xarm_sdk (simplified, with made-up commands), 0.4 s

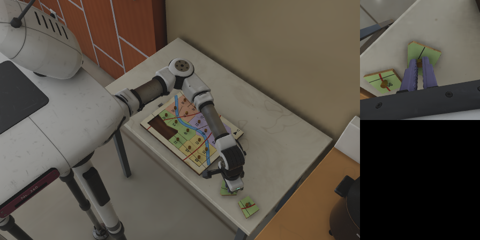R 506 -356 24, 6 -3 -100, 42 91 0, 10. Base. Camera -13 -636 1223, 41 42 -81, 71 -71 -1
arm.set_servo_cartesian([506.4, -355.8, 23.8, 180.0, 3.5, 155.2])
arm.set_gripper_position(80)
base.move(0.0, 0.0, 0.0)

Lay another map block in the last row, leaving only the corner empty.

arm.set_servo_cartesian([507.1, -344.0, 52.2, 180.0, 3.6, 160.7])
arm.set_gripper_position(0)
